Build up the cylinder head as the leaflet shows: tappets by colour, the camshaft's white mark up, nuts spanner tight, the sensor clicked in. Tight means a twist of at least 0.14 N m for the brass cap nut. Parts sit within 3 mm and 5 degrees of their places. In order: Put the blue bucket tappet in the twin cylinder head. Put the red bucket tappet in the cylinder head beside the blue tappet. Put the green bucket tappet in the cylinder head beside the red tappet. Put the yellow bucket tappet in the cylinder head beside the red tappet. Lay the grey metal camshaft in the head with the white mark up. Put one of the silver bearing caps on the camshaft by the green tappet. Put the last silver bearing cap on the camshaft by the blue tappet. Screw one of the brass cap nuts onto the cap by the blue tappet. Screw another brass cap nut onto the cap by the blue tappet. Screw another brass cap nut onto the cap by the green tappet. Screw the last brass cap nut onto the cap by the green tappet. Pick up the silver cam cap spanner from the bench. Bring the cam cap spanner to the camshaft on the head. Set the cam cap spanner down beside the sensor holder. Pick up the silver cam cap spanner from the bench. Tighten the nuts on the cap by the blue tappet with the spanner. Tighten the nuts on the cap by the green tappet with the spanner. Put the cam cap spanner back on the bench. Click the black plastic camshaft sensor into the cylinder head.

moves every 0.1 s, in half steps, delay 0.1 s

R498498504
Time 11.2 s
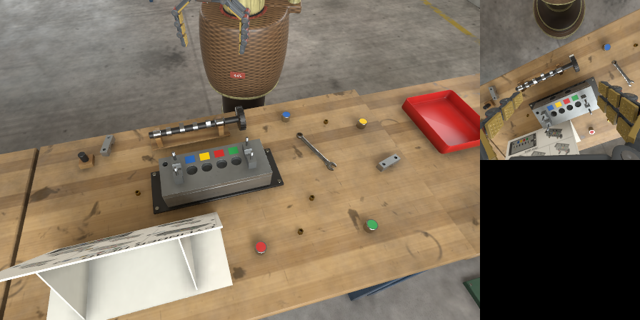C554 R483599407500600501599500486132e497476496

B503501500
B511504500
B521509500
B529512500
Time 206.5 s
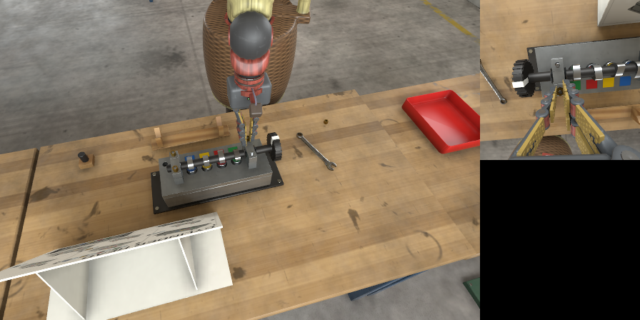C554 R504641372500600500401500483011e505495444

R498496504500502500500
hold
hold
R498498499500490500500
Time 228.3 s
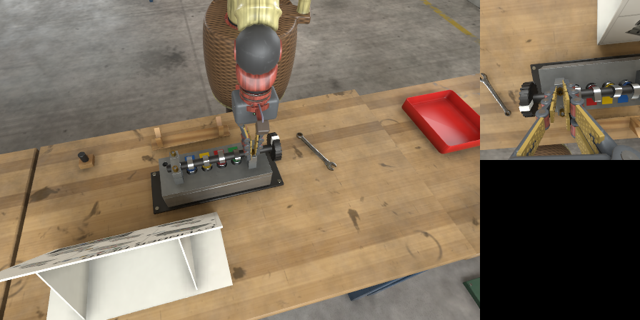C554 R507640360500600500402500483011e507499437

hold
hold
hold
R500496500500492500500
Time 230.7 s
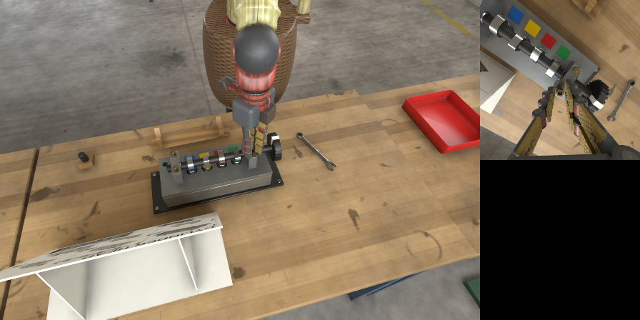C554 R506640360500600500551500586019e506499437

R499496502500372500500
R497498501500374500500
R498498504499388502500
R498496504499408502481
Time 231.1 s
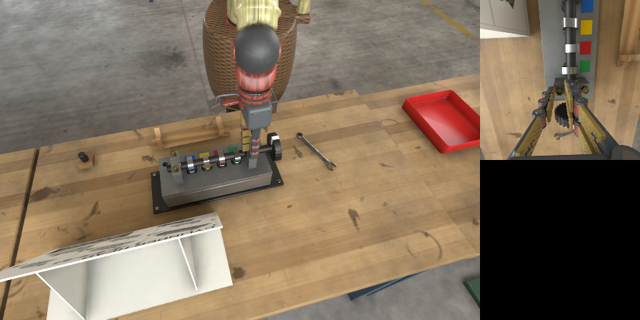C554 R506640360500600500465500594019e506499437

R499496502500444500500
hold
hold
hold
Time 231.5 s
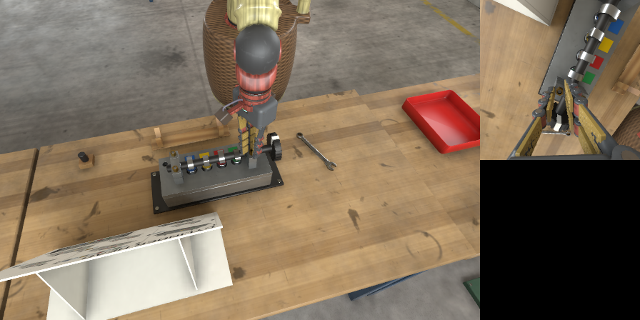C554 R507640360500600500437500577019e507499437

R498496504
hold
hold
R498496506500508500500
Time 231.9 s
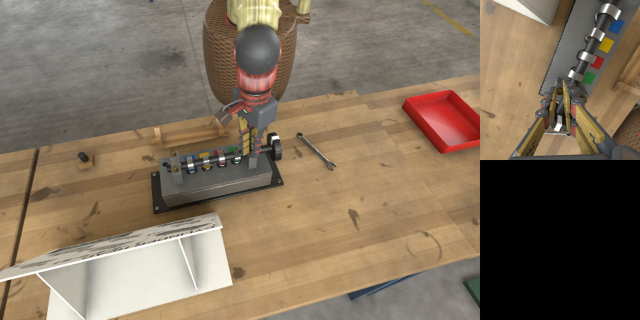C554 R507640360500600500437500577012e507499437

R498496506500550500500
R498496506500596500500
R498496506501622498500
R498496506501628498500
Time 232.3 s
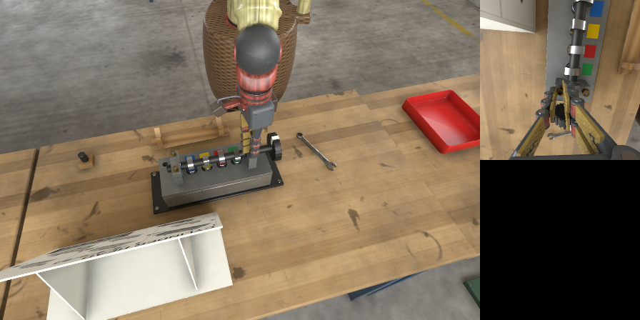C554 R507640360500600500475500597011e507499437

R498496506501630498500
R498496506501630498500
R498496506501630498500
R498496506501632498500
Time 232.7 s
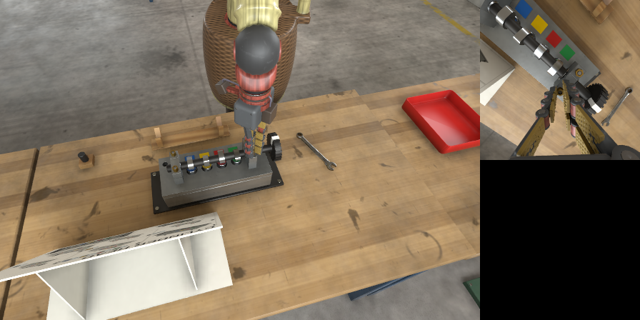C554 R507640360500600500559500581011e506499437

R498496506501632498500
R498496506501630498500
R498496506501630498500
R498496506501630498500
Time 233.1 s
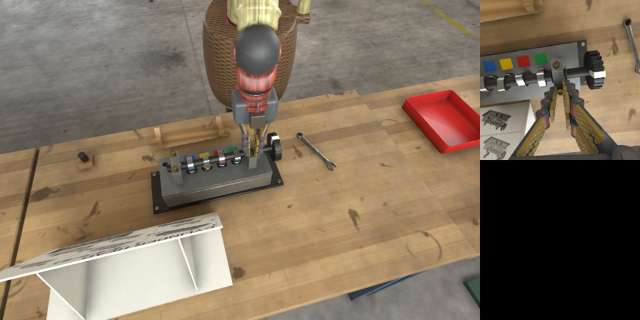C554 R506641360500600500600500504011e507499437

R498496506499630497500
R498496506499630497500
R498496506501630498500
R498496506501630498500
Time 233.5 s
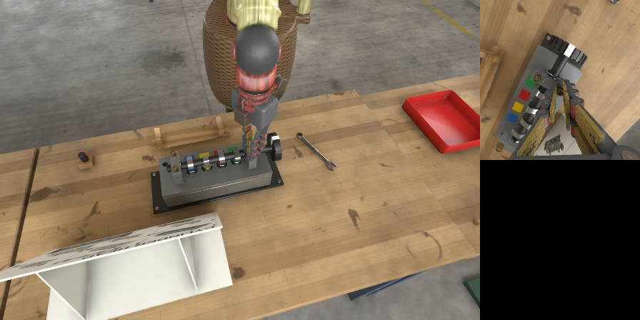C554 R506641360500600500565500424011e506499437

R498496506501630498500
R498496506500630500500
R498496506500630500500
R498496506498630499500
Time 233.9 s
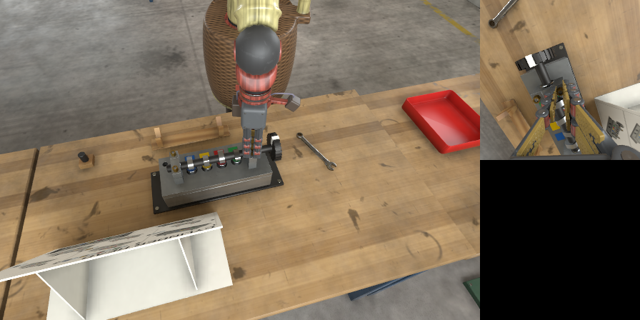C554 R507641360500600500482500402011e507499437

R498496506499630497500
R498496506501628498500
R498496506501614498500
R498496506500594500500
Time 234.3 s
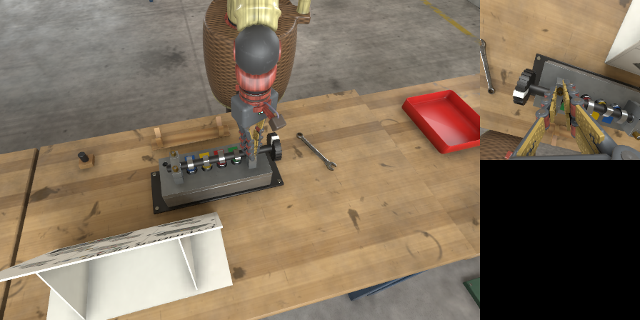C554 R507641360500600500412500452011e506499437

R498496506500558500500
hold
hold
hold
